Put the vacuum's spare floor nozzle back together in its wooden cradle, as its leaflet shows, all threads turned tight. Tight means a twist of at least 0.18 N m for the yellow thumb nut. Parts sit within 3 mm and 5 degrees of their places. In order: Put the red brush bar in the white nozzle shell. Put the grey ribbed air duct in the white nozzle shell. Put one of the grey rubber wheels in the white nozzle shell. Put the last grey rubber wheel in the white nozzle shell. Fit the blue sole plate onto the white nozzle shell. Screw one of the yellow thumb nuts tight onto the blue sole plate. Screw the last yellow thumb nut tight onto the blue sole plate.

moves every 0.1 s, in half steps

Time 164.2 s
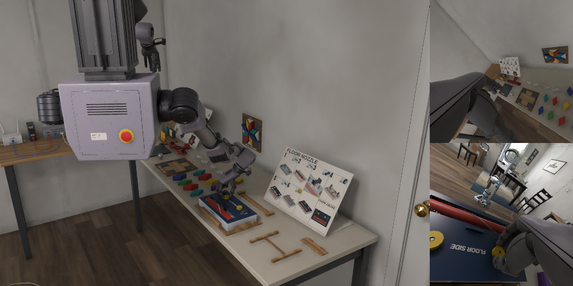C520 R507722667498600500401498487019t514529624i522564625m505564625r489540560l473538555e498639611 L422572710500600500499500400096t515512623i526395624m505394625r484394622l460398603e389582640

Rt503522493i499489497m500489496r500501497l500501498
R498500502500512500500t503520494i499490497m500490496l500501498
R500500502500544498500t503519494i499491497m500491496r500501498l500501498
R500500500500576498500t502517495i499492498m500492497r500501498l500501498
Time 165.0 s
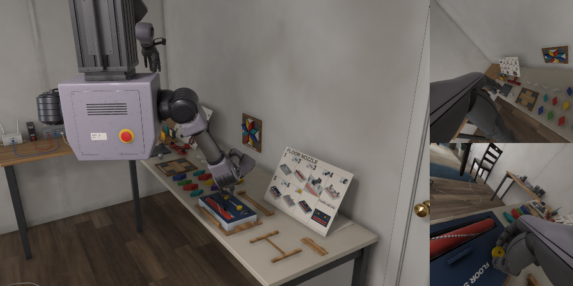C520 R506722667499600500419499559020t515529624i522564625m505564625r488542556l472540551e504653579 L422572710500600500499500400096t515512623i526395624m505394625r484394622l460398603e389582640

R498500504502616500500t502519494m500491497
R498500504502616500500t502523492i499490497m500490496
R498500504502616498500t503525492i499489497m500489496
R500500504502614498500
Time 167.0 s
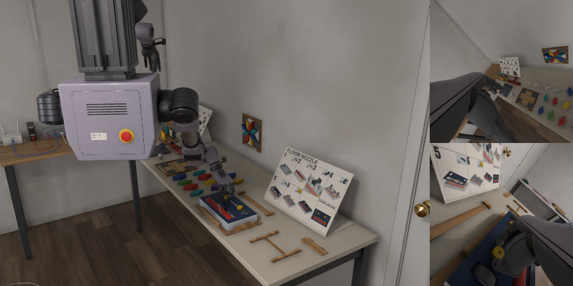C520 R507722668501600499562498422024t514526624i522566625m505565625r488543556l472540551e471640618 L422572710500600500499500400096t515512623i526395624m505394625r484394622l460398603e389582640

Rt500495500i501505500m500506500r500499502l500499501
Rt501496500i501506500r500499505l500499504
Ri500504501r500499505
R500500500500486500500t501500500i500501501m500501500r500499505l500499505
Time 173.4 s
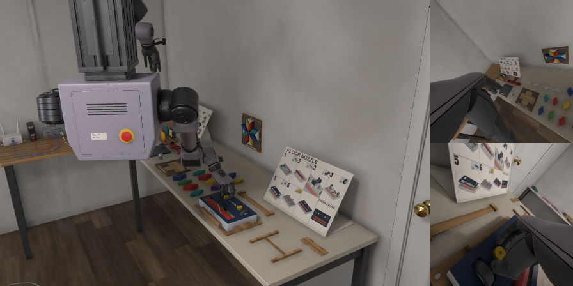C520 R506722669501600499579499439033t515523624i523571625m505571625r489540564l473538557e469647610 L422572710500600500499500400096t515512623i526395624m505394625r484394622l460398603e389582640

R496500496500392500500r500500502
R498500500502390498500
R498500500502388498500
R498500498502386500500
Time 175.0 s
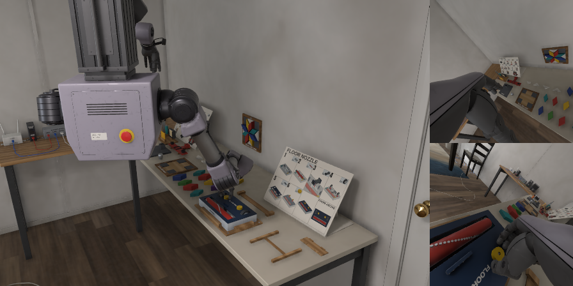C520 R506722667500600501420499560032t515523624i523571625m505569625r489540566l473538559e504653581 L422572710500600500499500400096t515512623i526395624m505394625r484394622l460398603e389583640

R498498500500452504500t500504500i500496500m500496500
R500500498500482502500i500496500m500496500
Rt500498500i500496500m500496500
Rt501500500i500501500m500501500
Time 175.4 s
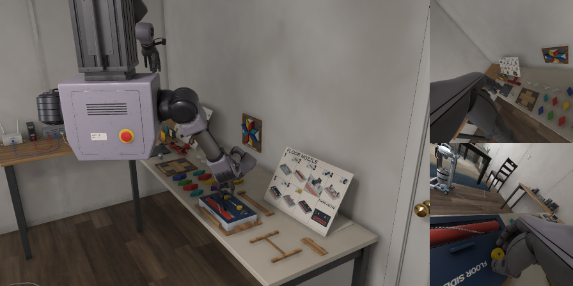C520 R506722667498600502409498540027t515525624i522567625m505566625r489540566l473538559e504650588 L422572710500600500499500400096t515512623i526395624m505394625r484394622l460398603e389582640

Rt501511498i500496499m500497499r500500499l500500499
Rt502525493i499490497m500491496r500500497l500500497
Rt504537485i499483494m500484493
R496500502500504500500t504536484i499485494m500485493r500500497
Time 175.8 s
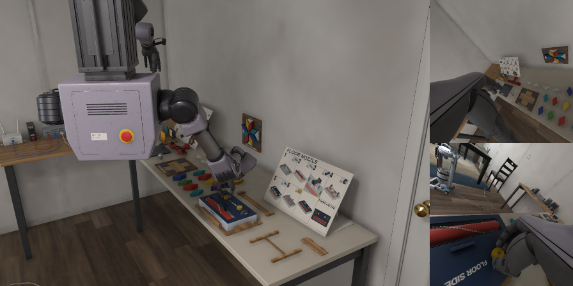C520 R506721667498600501409498541018t515529623i522562624m505562623r489541564l473538557e504650588 L422572710500600500499500400096t515512623i526395624m505394625r484394622l460398603e389582640

R496502502498540500500t504534486m500486494r500500497l500500498
R494506501498584500500t503528488i499489496l500500498
R494506501500608500500r500500497l500500498
R496506500502616502500t503524490i499491497m500489495r500501497l500501498
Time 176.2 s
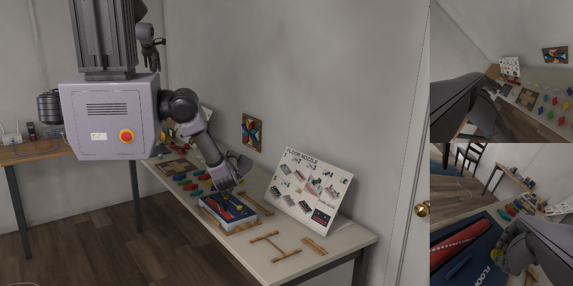C520 R506721668500600500437500578012t514534623i522559623m505562624r489541560l473538555e503655574 L422572710500600500499500400096t515512623i526395624m505394625r484394622l460398603e389582640

R496506502502616502500t503519493i500494499m500491497l500501498
R496506502502614500500t503514495i500497499m500494498r500501497l500501498
R496508502502614500500t503511497i500499500m500495499l500501498
R496508500500614500500t502507498i500501500m500497499r500501498l500501498
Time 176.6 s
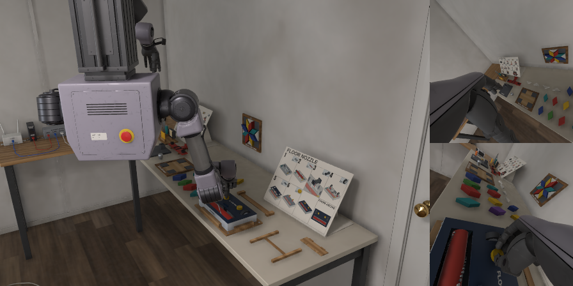C520 R506721668500600501514499599012t514533623i521558623m505562624r488542557l472539552e487661565 L422572710500600500499500400096t515512623i526395624m505394625r484394622l460398603e389582640

R496508500500614500500t502505499i500502501m500498500
R496508500500612500500t502503499m500499499r500501499l500501499
R496508500500614498500t502504499m500498499
R498508500500616498500t503507498i500499500m500496498
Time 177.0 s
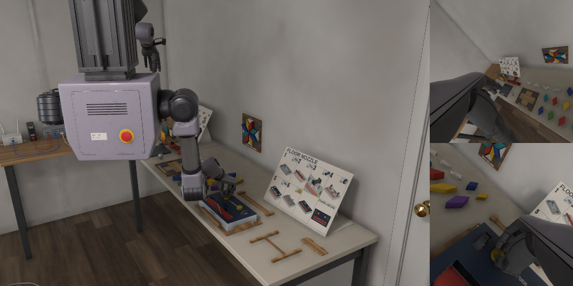C520 R506721668501600501582499558012t513534623i522559624m505562624r488543556l472540551e472662573 L422572710500600500499500400096t515512623i526395624m505394625r484394622l460398603e389582640

R498508500500616500500t503510497m500495498
R498508500500614500500t504513496i500497499m500493498
R498508500498606500500t505524490i499491497m500488495r500500501l500499501
R496508498498596500500t506529486i499488495m500485493
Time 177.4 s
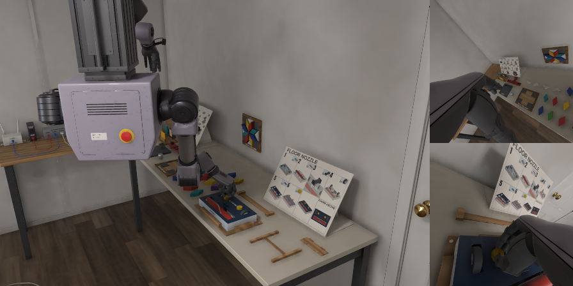C520 R507721668502600500598499481012t513534622i522559624m505563624r488543556l472540551e467656594 L422572710500600500499500400096t515512623i526395624m505394625r484394622l460398603e389583640

R496508498498584500500t506529486
R496508498498574502500l500501499
R496508496500566502500t507529486r500500499
R496508496500556502500
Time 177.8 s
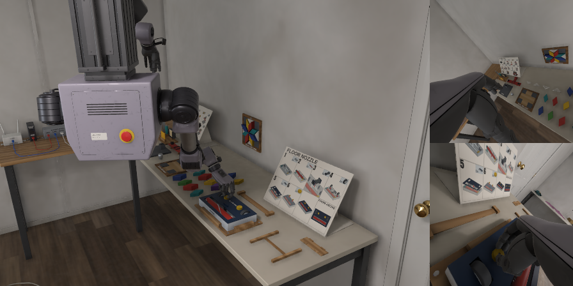C520 R507721668502600499574498433011t511535622i522559623m505563624r488543556l472540551e469645611 L422572710500600500499500400096t515512623i526395624m505394625r484394622l460398603e389583640

R494508497500536502500t507522491i499492497m500488495r500499501l500499502
Rt506506499i500501500m500496499r500498506l501497505
Rt505494502i501507502m500502501r500499507l500499506
R494510497t505491502i501508502m500503501r500500507l500498507
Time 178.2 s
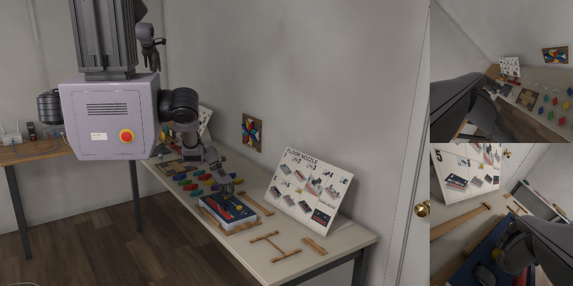C520 R507721668502600499563498422011t512536622i522560624m505564625r488541561l473538555e470641617 L422572710500600500499500400096t515512623i526395624m505394625r484394622l460398603e389582640

R496510496500502502500t505489503i501508502m500503501r500499505
Rt504488503
Rt504483503i501506500m500504500r500499502
Rt504479503m500504500
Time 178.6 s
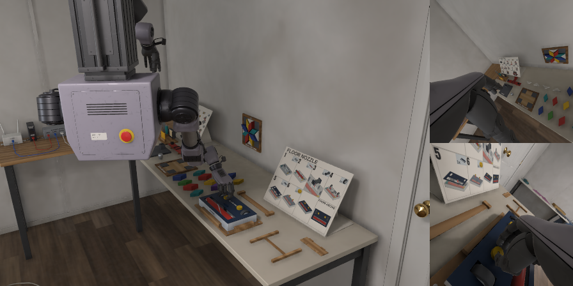C520 R506721668501600499563499422018t514535622i522569626m505567625r489540566l473537559e471641616 L422572710500600500499500400096t515512623i526395624m505394625r484394622l460398603e389582640

Rt504476503i500502500
Rt504476503
R500500502t499498500
Rt499501500
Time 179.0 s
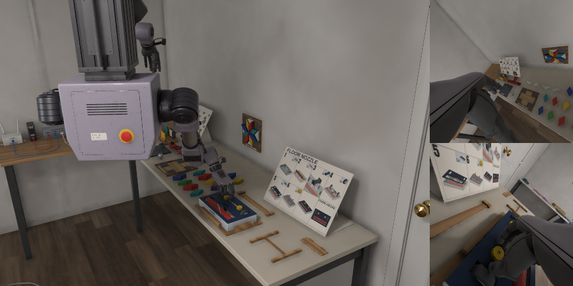C520 R506722667501600499562499422038t517518625i523571626m505571625r489540566l473537559e471641617 L422572710500600500499500400096t515512623i526395624m505394625r484394622l460398603e389582640

Rt498502500
Rt499501501
Rt499501501
Rt499501500
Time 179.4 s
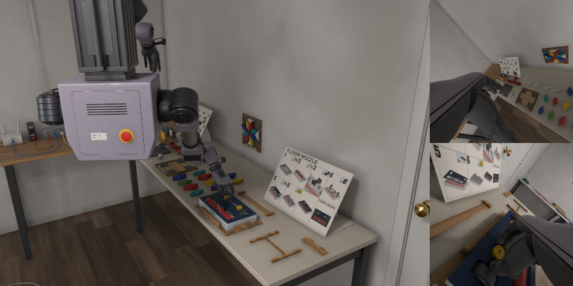C520 R506722668501600499562499422035t515521625i523571626m505571625r489540566l473537559e471640617 L422572710500600500499500400096t515512623i526395624m505394625r484394622l460398603e389582640

Rt499501500
Rt499501499
R500502498
Rt500501500
Rt500501500
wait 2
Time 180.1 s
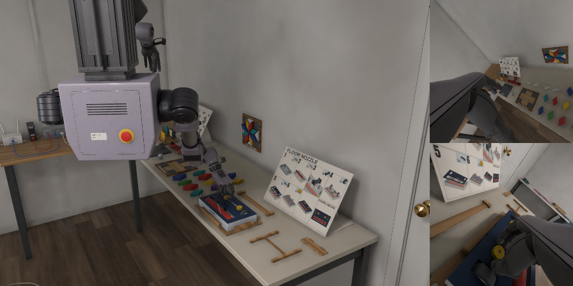C520 R506722668501600499562499422034t515522625i523571626m505571625r489540566l473537559e470640617 L422572710500600500499500400096t515512623i526395624m505394625r484394622l460398603e389582640

R500500500500458500500t501501500
R500500500500414500500
R497502494500394500500
R498500500502390498500t500502500i500499500m500499500
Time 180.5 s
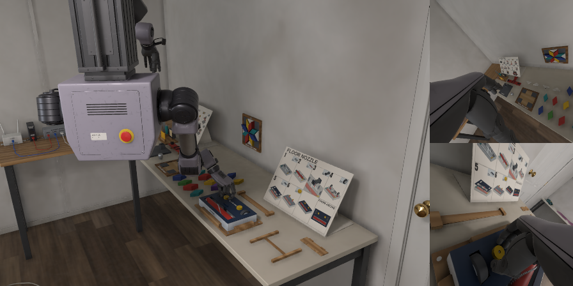C520 R506722668500600499592500460033t515523625i523571626m505571625r489540566l473537559e468652601 L422572710500600500499500400096t515512623i526395624m505394625r484394622l460398603e389582640

R500500500502420498500
R500500498500464498500i500498500
Rt499504500i500495500m500496500
Rt500505500i499494500m500495500
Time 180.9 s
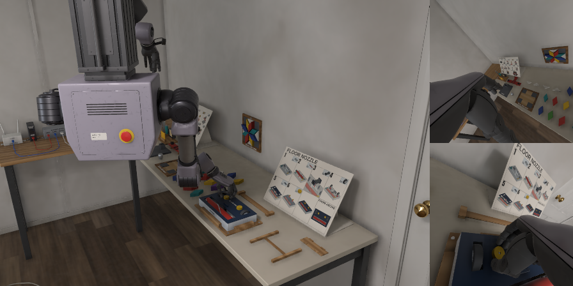C520 R506722668501600500600499494030t515525625i522569626m505570625r489540566l473537559e467657590 L422572710500600500499500400096t515512623i526395624m505394625r484394622l460398603e389582640

Rt500505500i499494500m500495500
Rt500501500i499494500m500495500
Rt501511497i500494498m500495498r500500499l500500499
Rt502526491i499487496m500489495r500500497l500500498
Rt504538482i499482492m500483491l500500497
